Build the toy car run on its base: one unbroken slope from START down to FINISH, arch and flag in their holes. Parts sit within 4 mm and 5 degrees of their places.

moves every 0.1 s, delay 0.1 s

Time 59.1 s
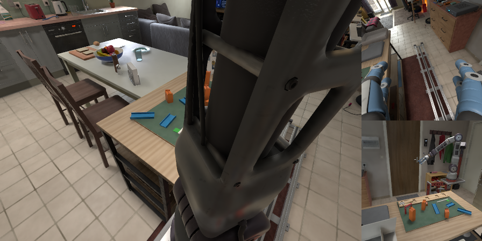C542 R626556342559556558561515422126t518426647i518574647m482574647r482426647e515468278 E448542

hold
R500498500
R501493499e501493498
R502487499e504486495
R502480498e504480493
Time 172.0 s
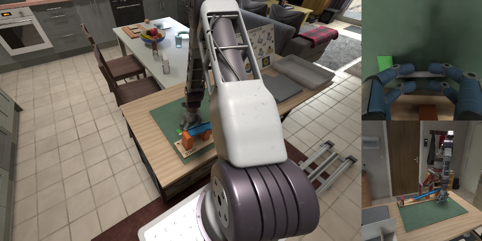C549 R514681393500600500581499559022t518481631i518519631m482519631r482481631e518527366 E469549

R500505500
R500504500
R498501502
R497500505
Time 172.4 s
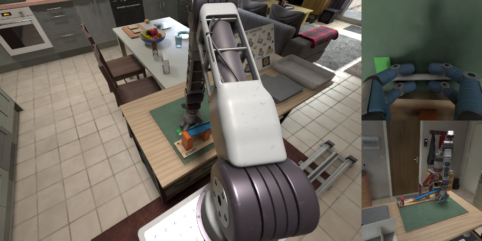C549 R514683393500600501581499559022t518481631i518519631m482519631r482481631e518530367 E469549

R495500508
R493500509
R492500510
R493500510
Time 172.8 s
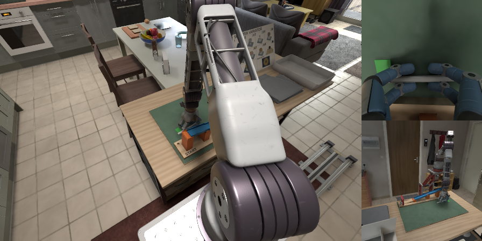C549 R512683396500600500581499559022t518481631i518519631m482519631r482481631e516530367 E469549

R495500508
R496500506
R498498503
R499494501
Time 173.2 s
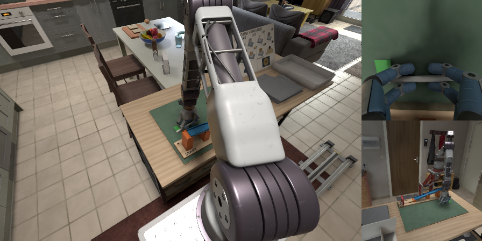C549 R510683400500600501581499559022t518481631i518519631m482519631r482481631e515531368 E469549

R500490499
R500488499
R501488499
R501490500
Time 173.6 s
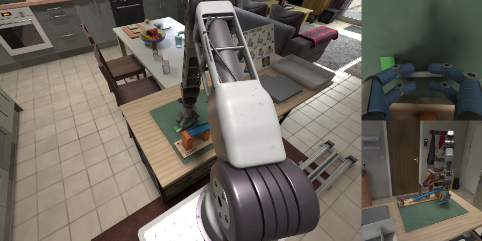C549 R510679399500600501581499559022t518481631i518519631m482519631r482481631e515528366 E469549

R500494500
hold
hold
hold
R500491500500499500500t500497500i500504500m500504500r500496500
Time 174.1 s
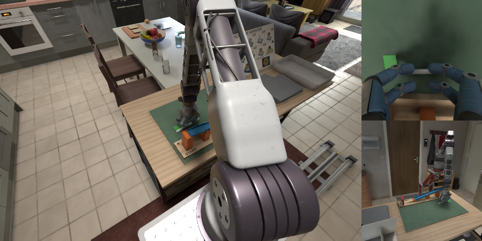C549 R510677399500600501581499559022t518481631i518519631m482519631r482481631e515526365 E469549

R500483499500497500500t500494500i500507500m500507500r500493500
R500483499500491500500t500491500i500509500m500509500r500491500
R500490500499485500500i500507500m500507500r500493500
R499494500499482500500
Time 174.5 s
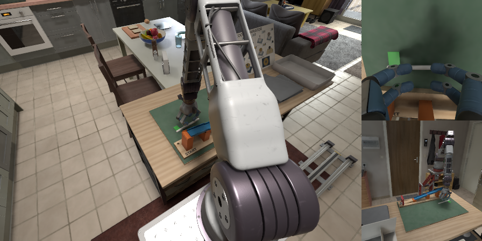C549 R510672399500600501577499564034t518475631i518525631m482525631r482475631e516522363 E469549

R499495500500482500500
R499495499500481500500
R500495499500481500500
R499495499500481500500
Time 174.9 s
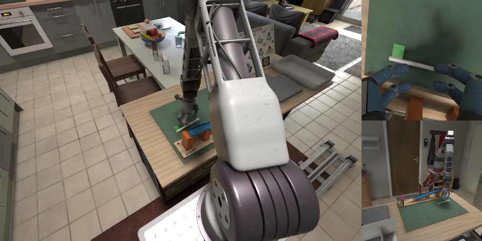C549 R509669399500600500557500582042t518471631i518529631m482529631r482471631e516520362 E469549

R499496498500481500500
R498497497500481500500
R498499497500482500500
R497501497500482500500
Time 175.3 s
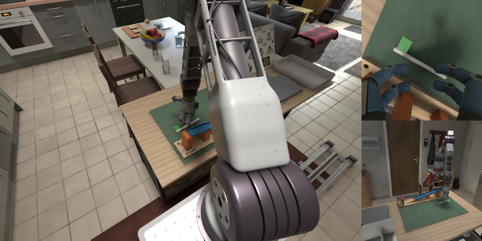C549 R509668398500600500532500595042t518471631i518529631m482529631r482471631e515518361 E469549

R498503497500481500500
R498504497500481500500
R498504498500481500500
R498504498499481500500
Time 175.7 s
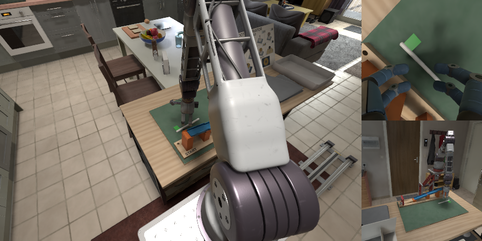C549 R508669397500600501505499600042t518471631i518529631m482529631r482471631e515518361 E469549

R499505498499481500500
R499505499500481500500
R499505499500482500500
R499505499500482500500
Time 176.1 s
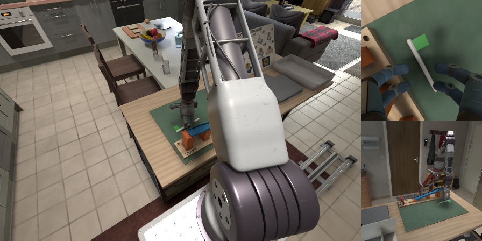C549 R507670396500600500477500597042t518471631i518529631m482529631r482471631e514520362 E469549

R500505499500481500500
R500505499500482500500
R499505500500484500500
R499508500500488500500
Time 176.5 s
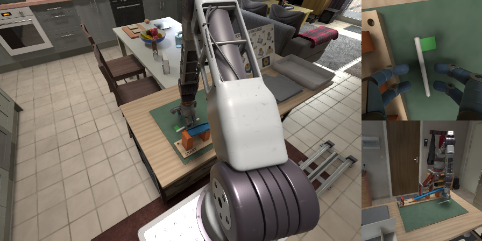C549 R507673396500600500452500588042t518471631i518529631m482529631r482471631e514522363 E469549

R500510499500492500500
R500507499
hold
hold
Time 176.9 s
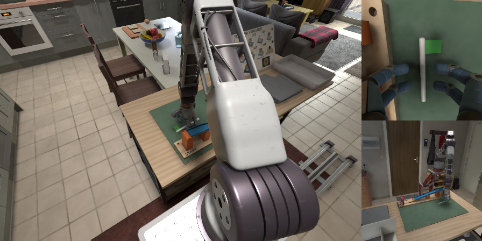C549 R507676395500600500441500581042t518471631i518529631m482529631r482471631e513524364 E469549

Rt500503500i500498500m500498500r500502500
R500502500t500507500i500495500m500495500r500505500
R500504501t500506500
R500506501500500501500i500495500m500495500r500505500
R500506501i500495500m500495500r500505500
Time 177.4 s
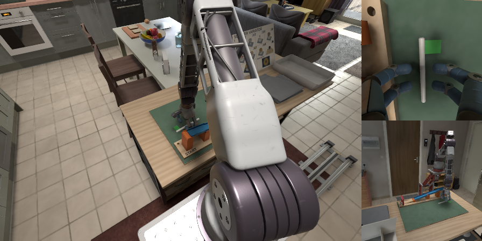C549 R507677396500600500441500581031t518477631i518525631m482524631r482476631e513525365 E469549

R500505500t500501500
R500505500t500502500
R500505500500500501500t500500499i500497499m500497499r500503499
R500505501t500504498i500492497m500492497r500508497
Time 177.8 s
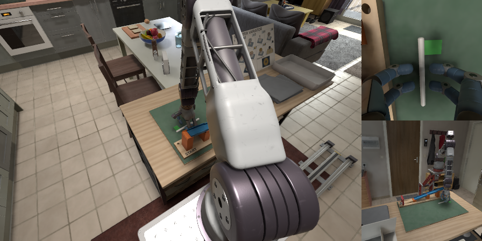C549 R507679396500600500441500581026t518478631i518521631m482521631r482479631e513527365 E469549

R500505501t500499500i500499500m500499500r500501500
R500506500t500501501i500502501m500502501r500498501
R500506500
R500505500
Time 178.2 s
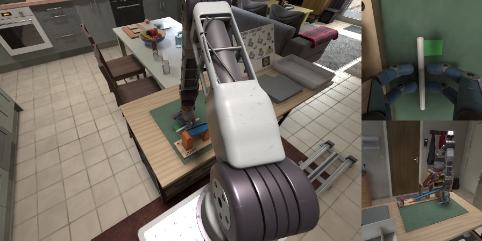C549 R507681396499600500441499581022t518479630i518518630m482518630r482482630e513529366 E469549

R500505500
R500505500
R500504500
R500503500
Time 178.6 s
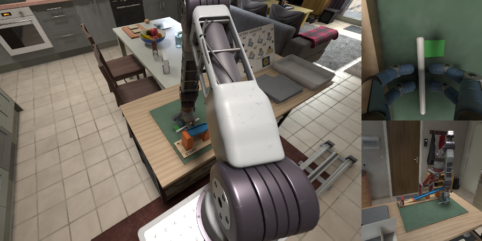C549 R507683396499600500441499581024t518480631i518520630m482520630r482480631e513531367 E469549

R500503500
R500500500
Rt500499500
hold
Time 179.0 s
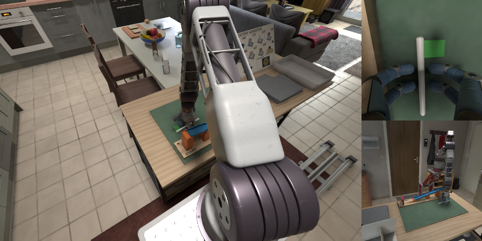C549 R507684396499600500441499581024t518480631i518520630m482520630r482480630e513531367 E469549

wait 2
Rr500499500
Rt500501500r500500501
Rt500504500i500496500m500496500r500504500
Rt500505500i500495500m500495500r500505500
Rt500505500i500495500m500495500r500505500
Ri500495500m500495500r500505500
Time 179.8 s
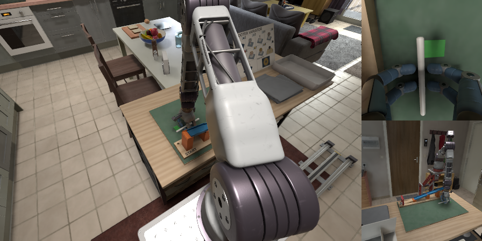C549 R507684396499600500441499581017t518483630i518516631m482517631r482483630e513531367 E469549

Rt500503500i500495500m500495500r500505500
Rt500503500i500495500m500495500r500505500
Rt500503500i500495500m500495500r500505500
Rt500499500i500499500m500499500r500501500
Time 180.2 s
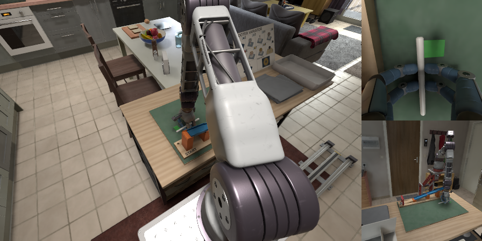C549 R507684396499600500441499581009t518487631i518512631m482512631r482487631e513531367 E469549

Rt500501498i500496497m500496497r500504497
Rt500503497i500493495m500493495r500507495
Rt500505497i500492495m500492495r500509495
hold
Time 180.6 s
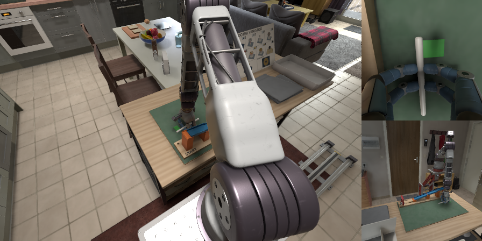C549 R507684396499600500441499581007t518487630i518510630m482511630r482488630e513531367 E469549

Ri500494497
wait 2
R497489499500499500500t500506497i500492496m500490495r500510495
R495477498500497500500t500511493i500484490m500482489r500518489
R493473497499492499500t500516489i500477483m500476482r500525482
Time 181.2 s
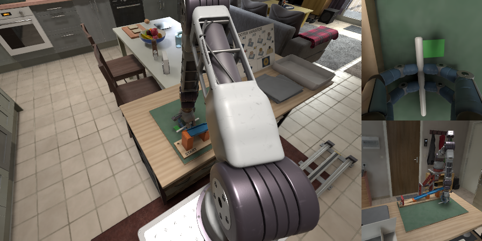C549 R506683396499600500441499581007t518487630i518510630m482511630r482488630e513530367 E469549

R492477497497486498500
R492482496496483497500i500477483
R494485497495482497500
R495489497495482496500
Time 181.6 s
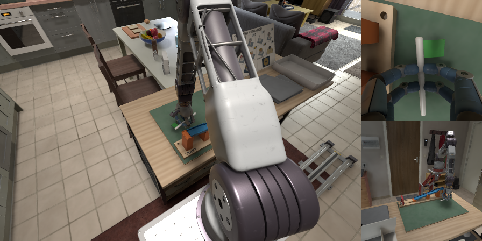C549 R503672394502600497428503569005t519489629i518509629m482510629r482489629e510522362 E469549

R495489497495482496500
R496489496494482496500
R496489496494482495500
R496490495494482495500
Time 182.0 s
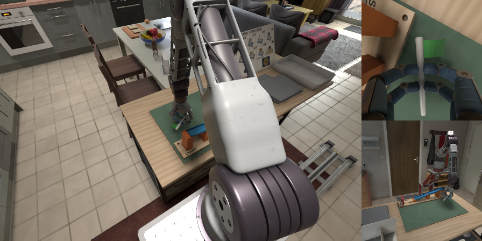C549 R502668393509599490413512547005t519489629i518509629m482510629r482489629e507520360 E469549

R496490495494482495500
R496491495494482495500
R496491495494483494500
R497491495494483494500
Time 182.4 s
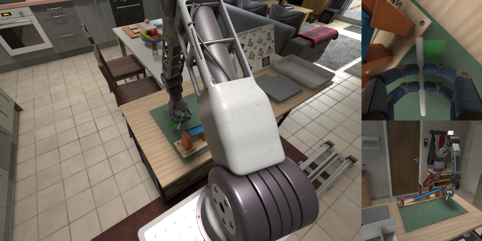C549 R500663390519597486405522521005t519489629i518509629m482510629r482489629e502519358 E469549

R497490495494483493500
R497490495494483493500
R496491494494483493500
R497492494494484493500
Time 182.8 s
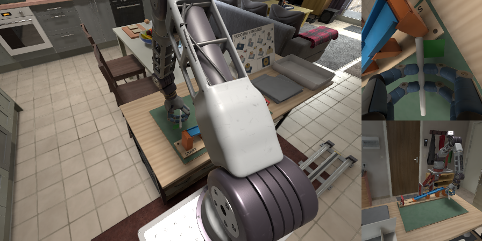C549 R500659388533593484405532495005t519489629i518509629m482510629r482489629e497518355 E469549

R497492494493484492500
R498492494493484492500
R498492493493484492500
R498491493493484491500
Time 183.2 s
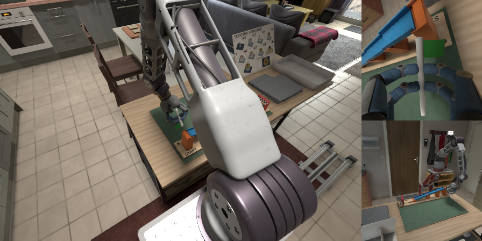C549 R499655386546587485414540470005t519489629i518509629m482510629r482489629e491519353 E469549

R497492493493484491500
R497493493492485491500
R498493493492485490500
R499493493492485490500
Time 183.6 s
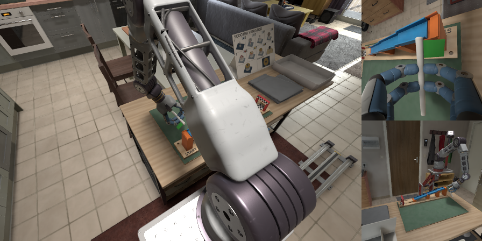C549 R498652383560579488429546447005t519489629i518509629m482510629r482489629e484520350 E469549

R499493492493485490500
R499494492493486489500
R498494492492486489500
R498494492492487489500
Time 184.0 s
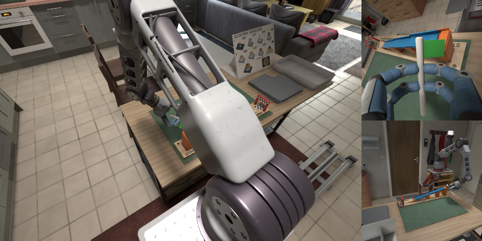C549 R498648380573568495450549428005t519489629i518509629m482510629r482489629e477522347 E469549

R499494492492487489500
R499495492492487488500
R500495492492487488500
R500496492492487488500
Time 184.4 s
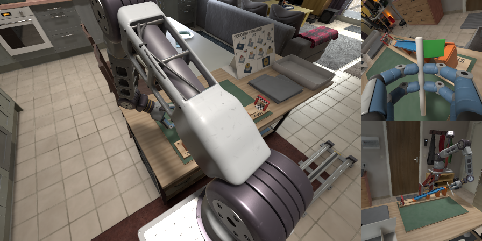C549 R498645377584555503473546415005t519489629i518509629m482510629r482489629e471525344 E469549

R500496491492487487500
R499496491492488487500
R500496491492488487500
R500497491492489487500
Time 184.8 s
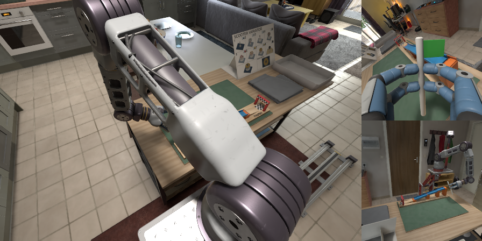C549 R498643373591540514498538407004t519489629i518509629m482510629r482489629e464530341 E469549

R500499491492489486500
R500500491492489486500
R501501490492489486500
R501504490493489486500
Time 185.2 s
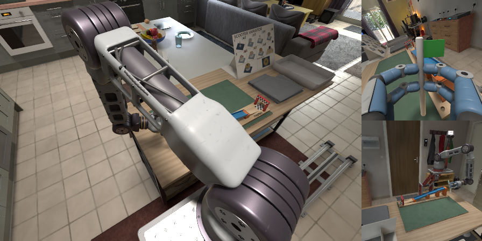C549 R498642370594523525519525405004t519489629i518509629m482510629r482489629e457536338 E469549

R501507491493490486500
R500510492493491486500
R500514494493492487500
R500518496495494490500
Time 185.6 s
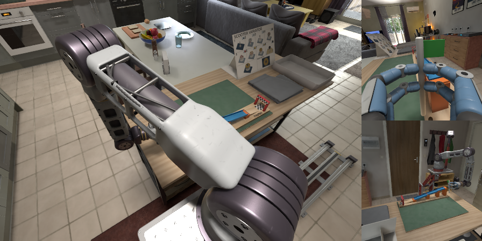C549 R498644366592507538537509407004t519489629i518509629m482510629r482489629e451546335 E469549

R501518498497497494500
R500512499
R500505499500499500500
hold
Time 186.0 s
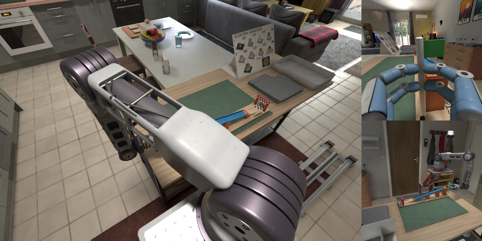C549 R498651365591500542542500409004t519489629i518509629m482510629r482489629e448556334 E469549

hold
hold
R500501500
R500503500501500500500
R500504500
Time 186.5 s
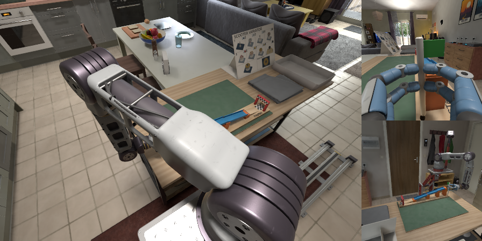C549 R498651365590500543543501410004t519489629i518509629m482510629r482489629e447557334 E469549

R500505500501500501500t500514491r500524481
R500505500501500501500
R500505500
R500505500
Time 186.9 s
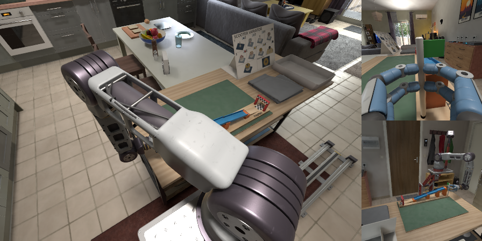C549 R498653365590500543543503410005t519489629i518509629m482510629r482490629e447558334 E469549

R500504500
R500504500
R500505500
R500505500
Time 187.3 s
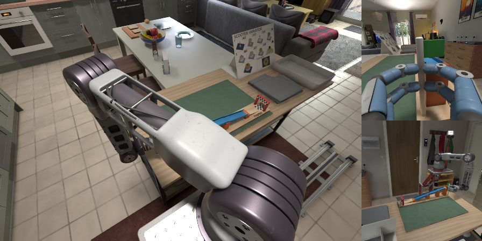C549 R498655365590500543543503410005t519489629i518509629m482510629r482490629e447560334 E469549

R500505500
R500506500
R500506500
R500506500
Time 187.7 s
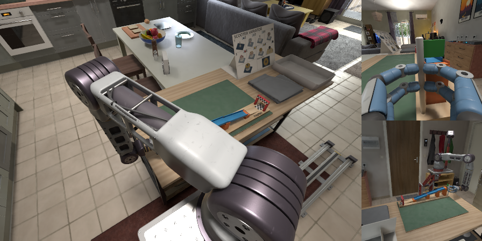C549 R498657365590500543543503410005t519489629i518509629m482510629r482490629e447563334 E469549

R500506500
R500500500
Rt500514490m500476483r500524483
hold
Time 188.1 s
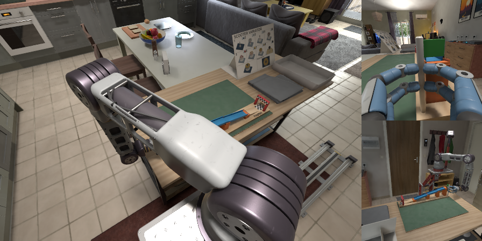C549 R498658365590500543543503410004t519489629i518509629m482510629r482490629e447563334 E469549

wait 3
Rm500477484r500523484
Rt500507496i500488493m500488493r500512493
Rt500499500i500499500m500499500r500501500
Ri500500501m500500501r500501500
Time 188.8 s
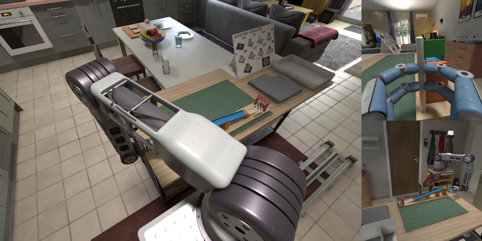C549 R498658365590500543543503410005t519488629i518510629m482510629r482489629e447563334 E469549

Ri500501500m500500499r500500499
Rt500500499m500500499r500500499
Rt500499499i500501499m500501499r500500499
Rt500495500i500505499m500505499r500496499
Rt500490501i500511500m500510500r500491500
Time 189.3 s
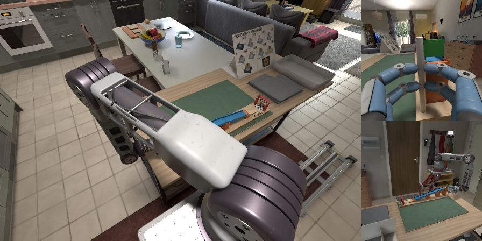C549 R498658365590500543543503410009t519486629i518512630m482512630r482487630e447563334 E469549

Rt499493501r500490501
Ri500506501m500505501r500494501
Rr500498501
Rm500500501
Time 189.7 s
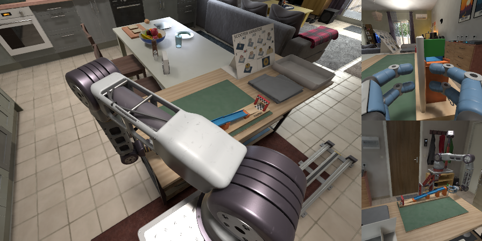C549 R498658365590500543543503410027t518478630i518521630m482521630r482478630e447563334 E469549

Rt500501501
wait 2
R491500496t500498500i500502500m500502500r500498500
R481500491t500494500i500506500m500506500r500495500
R472500487t500490501i500509500m500509500r500491500
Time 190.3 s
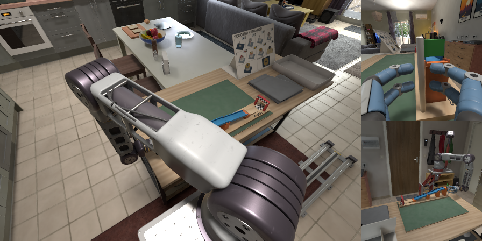C549 R497658365590500543543503410027t518479631i518522630m482521631r482478631e446563333 E469549

R469500486t500489503i500511503m500511503r500489503
R473500487t500489507i500511508m500512508r500488508
R480500490t500493506i500508508
R489501495
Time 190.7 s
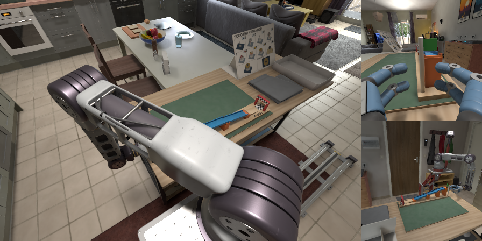C549 R485658359590500543543503410051t518466634i518533634m482533634r482466634e440564325 E469549

hold
hold
hold
hold
